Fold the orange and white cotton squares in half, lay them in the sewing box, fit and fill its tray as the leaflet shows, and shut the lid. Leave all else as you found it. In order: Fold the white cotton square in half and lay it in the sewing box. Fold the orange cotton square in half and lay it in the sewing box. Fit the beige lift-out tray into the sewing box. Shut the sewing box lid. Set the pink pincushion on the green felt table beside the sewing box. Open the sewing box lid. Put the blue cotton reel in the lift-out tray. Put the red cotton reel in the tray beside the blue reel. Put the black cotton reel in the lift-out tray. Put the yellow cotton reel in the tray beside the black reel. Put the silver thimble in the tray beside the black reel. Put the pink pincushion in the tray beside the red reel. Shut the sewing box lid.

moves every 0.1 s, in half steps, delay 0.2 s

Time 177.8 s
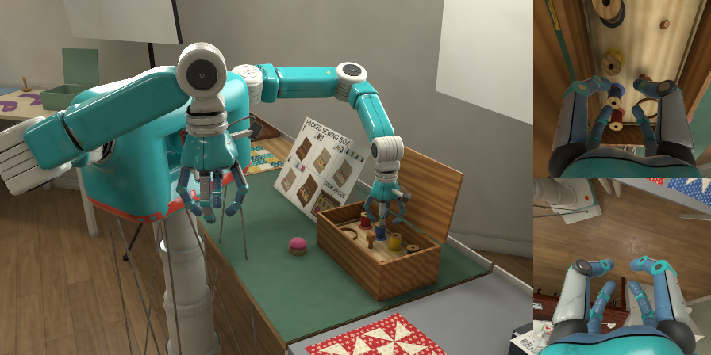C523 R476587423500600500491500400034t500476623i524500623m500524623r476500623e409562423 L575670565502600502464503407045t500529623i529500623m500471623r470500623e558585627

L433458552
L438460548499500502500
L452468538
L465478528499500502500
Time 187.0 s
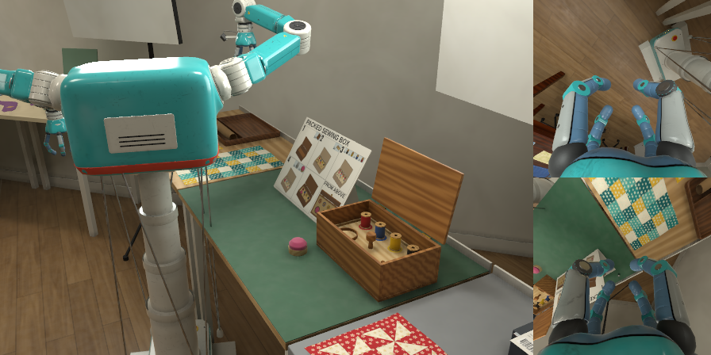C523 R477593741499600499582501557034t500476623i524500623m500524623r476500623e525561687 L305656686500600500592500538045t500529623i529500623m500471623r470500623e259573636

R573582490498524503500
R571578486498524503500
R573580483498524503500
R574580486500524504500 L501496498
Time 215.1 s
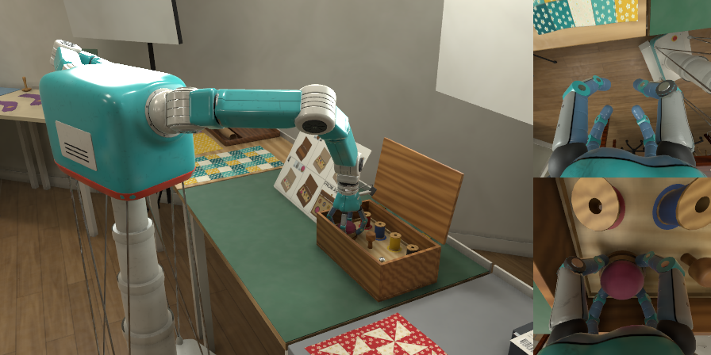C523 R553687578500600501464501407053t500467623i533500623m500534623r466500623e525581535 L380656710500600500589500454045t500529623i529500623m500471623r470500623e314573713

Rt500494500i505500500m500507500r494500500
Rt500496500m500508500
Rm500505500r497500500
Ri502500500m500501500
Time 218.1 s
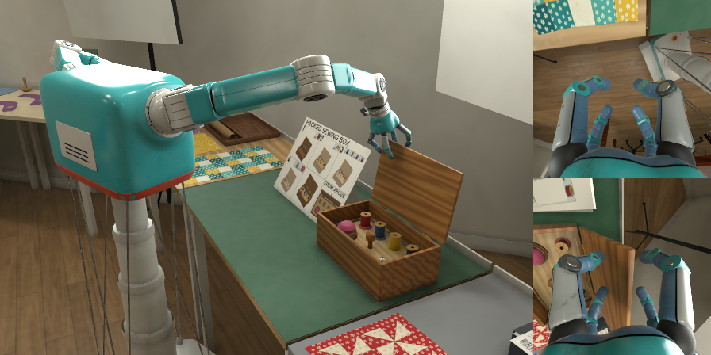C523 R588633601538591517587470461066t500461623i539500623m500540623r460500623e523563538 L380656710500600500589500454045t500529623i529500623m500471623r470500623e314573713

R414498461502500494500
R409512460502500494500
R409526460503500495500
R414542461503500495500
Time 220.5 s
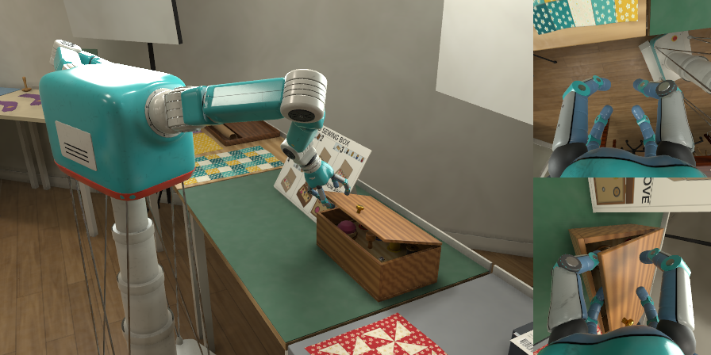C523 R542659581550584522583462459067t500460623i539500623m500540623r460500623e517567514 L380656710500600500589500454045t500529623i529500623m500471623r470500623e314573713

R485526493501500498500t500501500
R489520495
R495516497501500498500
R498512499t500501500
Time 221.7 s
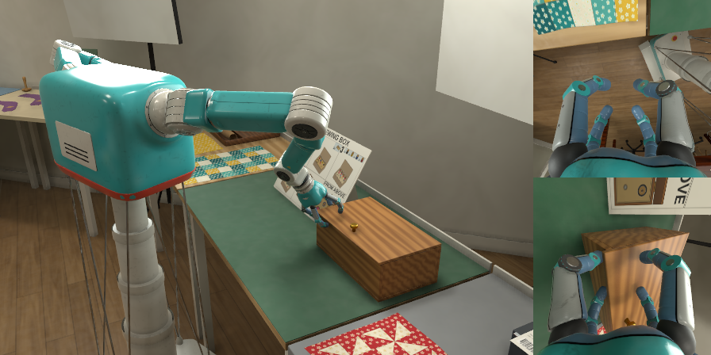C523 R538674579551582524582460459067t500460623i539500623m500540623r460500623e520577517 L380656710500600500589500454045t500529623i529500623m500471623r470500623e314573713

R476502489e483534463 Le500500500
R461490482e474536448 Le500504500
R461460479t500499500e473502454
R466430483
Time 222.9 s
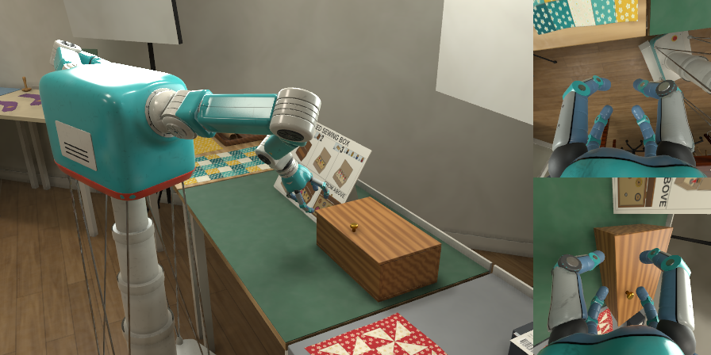C523 R527658574552582524582460459067t500460623i539500623m500540623r460500623e512574503 L380656710500600500589500454045t500529623i529500623m500471623r470500623e313573713

R498498499
hold
hold
R498498499
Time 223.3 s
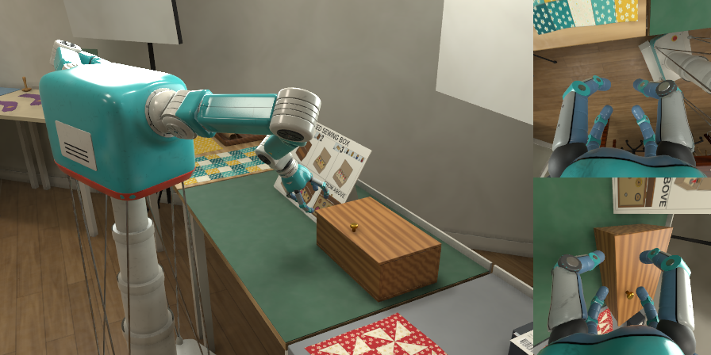C523 R526658574552582524582460459067t500460623i539500623m500540623r460500623e512574503 L380656710500600500589500454045t500529623i529500623m500471623r470500623e313573713

hold
hold
hold
hold
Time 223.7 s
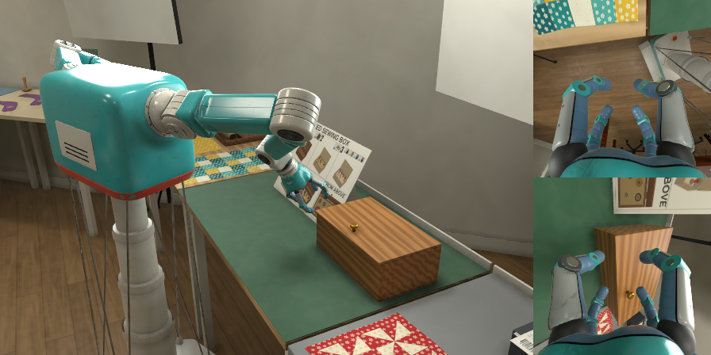C523 R526658574552582524582460459067t500460623i539500623m500540623r460500623e512574503 L380656710500600500589500454045t500529623i529500623m500471623r470500623e313573713

hold
hold
hold
hold
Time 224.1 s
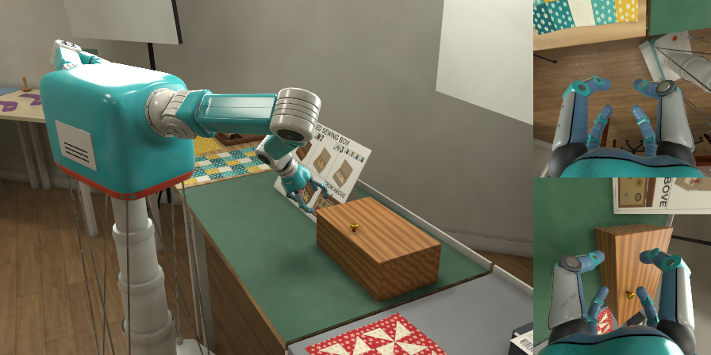C523 R526658574552582524582460459067t500460623i539500623m500540623r460500623e512574503 L380656710500600500589500454045t500529623i529500623m500471623r470500623e313573713

hold
hold
hold
hold
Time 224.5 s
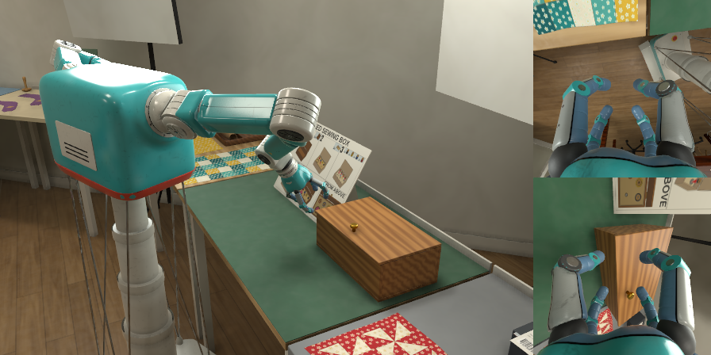C523 R526658574552582524582460459067t500460623i539500623m500540623r460500623e512574503 L380656710500600500589500454045t500529623i529500623m500471623r470500623e313573713

done
